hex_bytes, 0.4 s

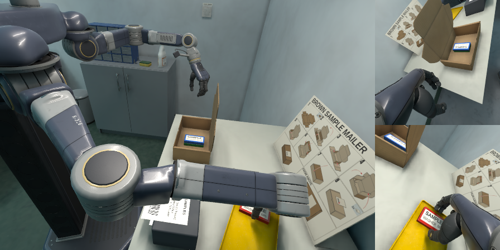R 229 480 309, -1 100 0, 45 0 89, 50, tips 15 14 124, 24 79 125, 7 80 125, -10 40 66, -21 39 59. L 66 381 869, -9 99 10, -67 -13 73, 42, tips 15 -18 124, 24 -75 125, 6 -75 125, -10 -40 67, -22 -39 59. Base. Camera 1319, 3 56 83, 100 -6 0

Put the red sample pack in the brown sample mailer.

7FA7FA8CD80080080079680080080080080080080080080080080080080080080080080080080080080090F800800800800800800800800800800800800800800800800800800
